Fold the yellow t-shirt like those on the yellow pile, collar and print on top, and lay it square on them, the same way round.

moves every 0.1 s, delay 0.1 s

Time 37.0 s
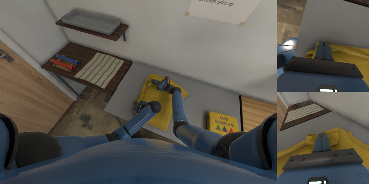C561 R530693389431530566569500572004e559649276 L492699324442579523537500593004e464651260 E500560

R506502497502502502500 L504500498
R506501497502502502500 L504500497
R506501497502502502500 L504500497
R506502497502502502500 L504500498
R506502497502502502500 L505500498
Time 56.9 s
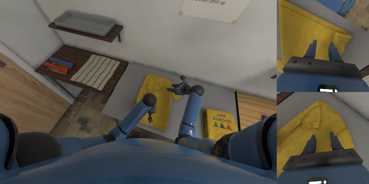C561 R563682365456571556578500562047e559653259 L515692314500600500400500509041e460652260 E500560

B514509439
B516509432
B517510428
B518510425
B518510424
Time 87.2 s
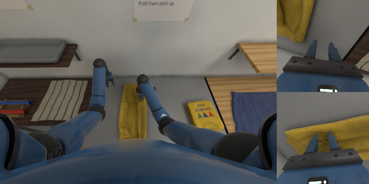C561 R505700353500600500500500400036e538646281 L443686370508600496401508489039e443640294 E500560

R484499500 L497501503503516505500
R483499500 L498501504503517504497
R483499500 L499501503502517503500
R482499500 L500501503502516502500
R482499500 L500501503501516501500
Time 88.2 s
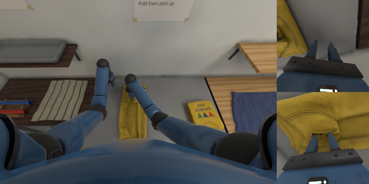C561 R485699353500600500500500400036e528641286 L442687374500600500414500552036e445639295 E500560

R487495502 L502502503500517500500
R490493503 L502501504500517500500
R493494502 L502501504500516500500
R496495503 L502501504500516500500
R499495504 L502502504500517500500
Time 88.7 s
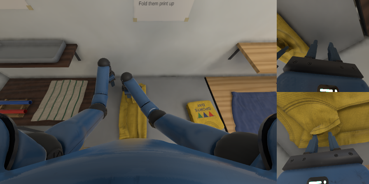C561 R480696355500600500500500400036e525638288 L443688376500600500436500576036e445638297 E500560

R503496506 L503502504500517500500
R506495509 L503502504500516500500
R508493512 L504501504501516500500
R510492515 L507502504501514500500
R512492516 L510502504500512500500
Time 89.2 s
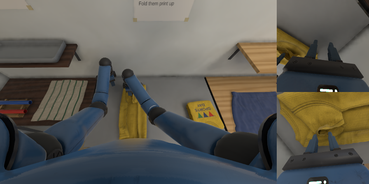C561 R483693360500600500500500400036e525636292 L445690379500600500462500592036e446637299 E500560

R514493516 L514502504500510500500
R514494516 L517502503500509500500
R515497515 L519502503500509500500
R515498515 L520502503500509500500
R516499516 L521501503500508500500
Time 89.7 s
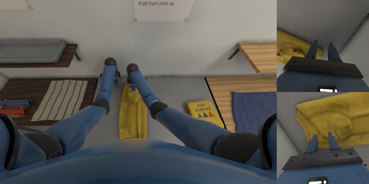C561 R491691369500600500500500400036e527633298 L455691381500600500480500598036e450635301 E500560

R517499515 L520501502500507500500
R518500514 L519502502500507500500
R518501514 L517502502500506500500
R520501514 L516501502500506499500
R520501514 L514501501500505499500
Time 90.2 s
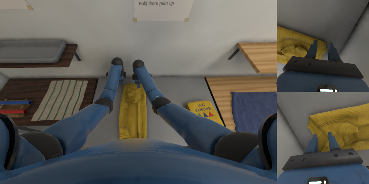C561 R501691378500600500500500400036e531630303 L465692382500600500493500600036e454633303 E500560

R518502512 L513501501500504500500
R517503510 L512500501500504500500
R513502508 L509500501500503500500
R509501505 L507500501500502500500
R504500502 L504500500
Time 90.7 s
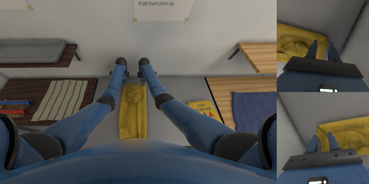C561 R509693383500600500500500400036e534627307 L470692383500600500499500600036e457631304 E500560

hold
hold
hold
hold
R500502500 L500502500
R501505499499500500500 L500504500
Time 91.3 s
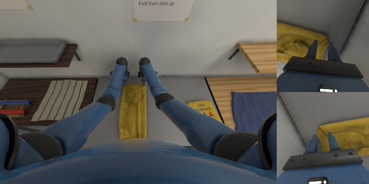C561 R510693383500600500500500400036e534627307 L471693383500600500499500600036e457631304 E500560

R501507499 L500507499499500500500
R501509499498500500500 L500509499498500500500
R501510499 L500510499
R501510500498500500500 L501510500499501500500
R501510499 L501510499498501500500
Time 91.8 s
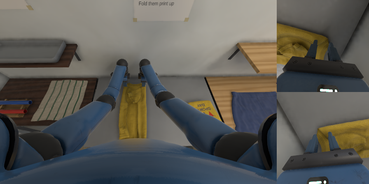C561 R510698383500600496500496400036e534625310 L471698382500600497500503600036e457630306 E500560

R502510500499499501500 L501510499498500500500
R502511499498499501500 L500510499
R501510500498500500500 L500510500499500500500
R501508499 L500508500498500500500
R501504499 L500505500
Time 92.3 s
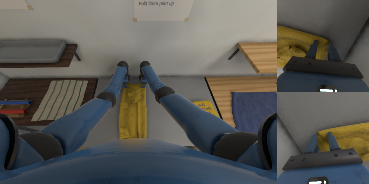C561 R511704383500600494501494400036e533621313 L471704382500600494500506600036e458626309 E500560

R500503499499500500500
L500500500500500500497
R500499500
hold
L500499499500500500509
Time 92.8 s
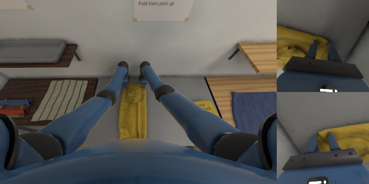C561 R511704382500600493501493400036e533619314 L471704382500600493500507600036e458625310 E500560

hold
hold
hold
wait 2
R500500500 L500501500
R500502500 L500502500
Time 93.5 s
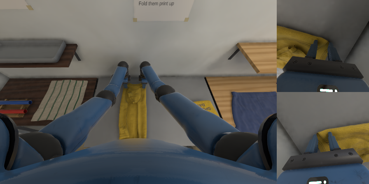C561 R511704382500600493501493400036e533619314 L471704382500600493500507600035e458626310 E500560

R500503500 L500503500
R500503499 L500503499
R500503499 L500503499
R500504499 L500503499
R500504499 L500503500
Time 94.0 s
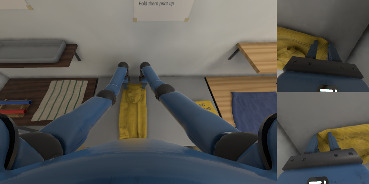C561 R511706383500600493501493400036e533618316 L471706382500600493500507600035e458625311 E500560

R500504499 L500505500
L500505500
L500505499
R500504499500500500494 L500505499500500500494
R500504498 L500505498
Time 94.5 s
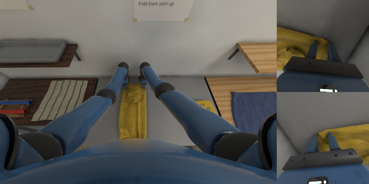C561 R511706383500600493501493400036e533618316 L471706383500600494500506600035e458625312 E500560

R500504497499500500490 L500504497500500500490
R500504496499500500490 L500504496499500500490
R500504496500500500490 L500505497
R500504497500500500500 L500504498
R501504497499500500494 L500504497500500500494
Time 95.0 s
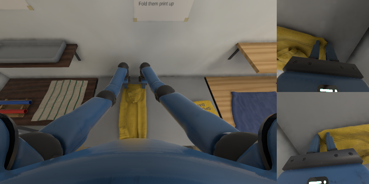C561 R511706382500600494501494400024e533620314 L471706382500600493500507600023e458626310 E500560

R501504496 L500504496
R500504497500500500496 L500504497500500500496
R500504497 L500505497
R501504497500500500495 L499505497500500500495
R501504497 L499504496
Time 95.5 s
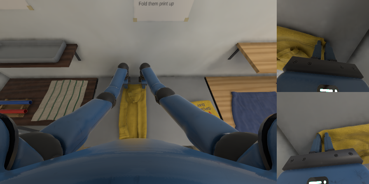C561 R511706381500600493501493400011e534623312 L471706381500600494500506600012e458628308 E500560

R500505497499500500497 L499504497499500500496
R500505496 L499504497
R501505496 L499505497
R501505496 L499504496500500500500
hold
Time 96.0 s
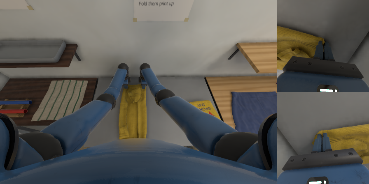C561 R511706380500600493501493400007e534624311 L471706380500600494500506600008e457630306 E500560

R501504497
hold
hold
hold
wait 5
R501502496501500500500 L500503496500500500500
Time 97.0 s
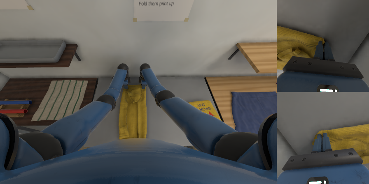C561 R511706379500600493501493400007e534625310 L471706379500600494500506600008e457630306 E500560

R501500494 L500500494501500500500
R500496492502500500495 L499497491502500500500
R500493490504500500500 L499493490504500500500
R501491489505500500500 L499491489504499500500
R500490488505500500500 L500490488504499500500
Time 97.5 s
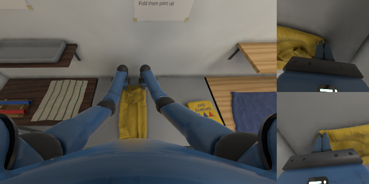C561 R511704375500600499501499400006e536634299 L471704375500600499500501600007e456637296 E500560

R500490489504501500500 L500490489505500500500
R500491490504501500500 L500491490504500500500
R500491490504500499500 L500491490504500500500
R500491490504500499500 L500491490504500500500
R500490490505500500500 L500490490504500500500
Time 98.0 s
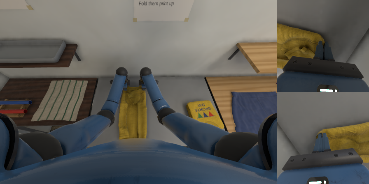C561 R511698369500600507501507400002e538642289 L471698369500600507499493600007e455644286 E500560

R500491490504500500500 L500490490504500500500
R500493492503500500500 L500493492503500500500
R500495495502500500500 L500496495502500500500
R500498497501500500500 L500498498
hold
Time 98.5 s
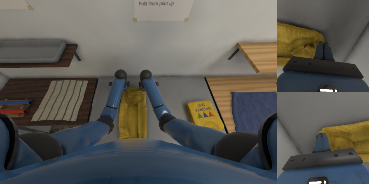C561 R511694365500599513500513401002e540645283 L471694365500599513499487599007e454647280 E500560

hold
hold
R501498498501500500500 L500498498501500500500
R500496496502500500500 L500496495
R500493494503500500500 L500493493502500500500
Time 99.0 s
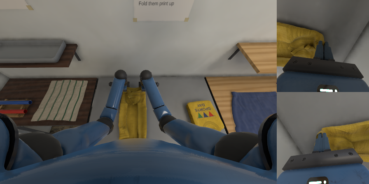C561 R511694365500599514500514401002e540646282 L471694364500599514499486599007e454647279 E500560

R500491492503500500500 L499491491504500500500
R500490489503500500500 L499490489504500500500
R500489488504500500500 L500489488504500501500
R499488488505500500500 L500488488504500501500
R500488488505500500500 L500488488504500500500
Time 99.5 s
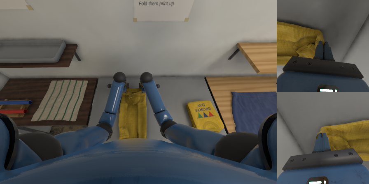C561 R511688359500598521501521402002e542649274 L471688359500598521499479598007e453650271 E500560

R500488488504500500500 L500488488505500500500
R500488488504500500500 L500488488505500500500
R500488488504500499500 L500488488504500500500
R500488489505500499500 L500488488504500500500
R499488489505500500500 L500488488505500500500
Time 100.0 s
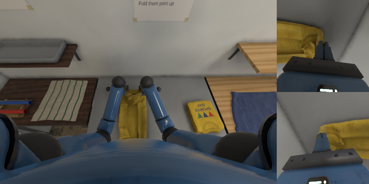C561 R511682353500596530501530404002e544651266 L471682353500596529499471596007e451652262 E500560

R500488488504500500500 L500488488505500500500
R500488488504500500500 L499488488504500500500
R500489488504500500500 L499489488504500500500
R500489490504500500500 L500490490504500500500
R500491491504500500500 L500491491503500500500
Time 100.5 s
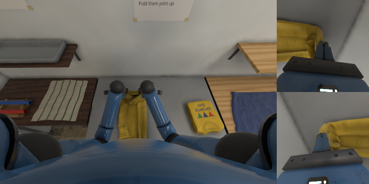C561 R511675346500593537501537407002e546653260 L471675346500593538499462593007e449654254 E500560

R500493493 L500493493502500500500
R500495496502500500500 L500495495502500500500
R500498498 L500497498
hold
hold
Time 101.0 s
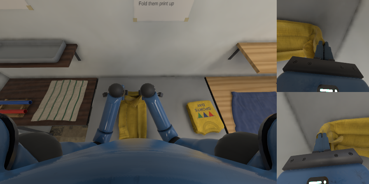C561 R511672344500591541501541409002e547653257 L471672343500591541499459591007e448654251 E500560

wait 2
R500499500
B499500500
B490500500
B475501500
B460501500
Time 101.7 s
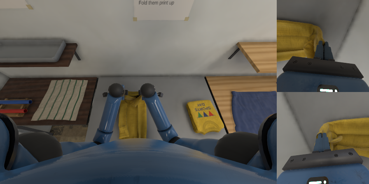C561 R511673342500592540501540408002e547653254 L471673342500592540499460592007e448654248 E500560

B450501500
B447501500
B450502499
B459502499
B473501500
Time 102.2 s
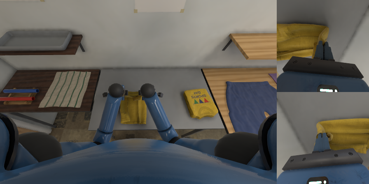C560 R511672345500591542501542409002e547653259 L471672344500591541499459591007e448654253 E500560

B489500500
hold
hold
hold
hold
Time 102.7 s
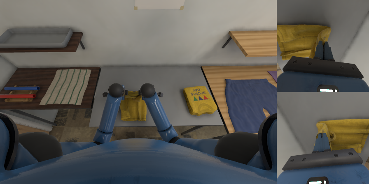C561 R511673343500591541501541409002e547653256 L471673343500591541499459591007e448654250 E500560

hold
hold
hold
hold
hold
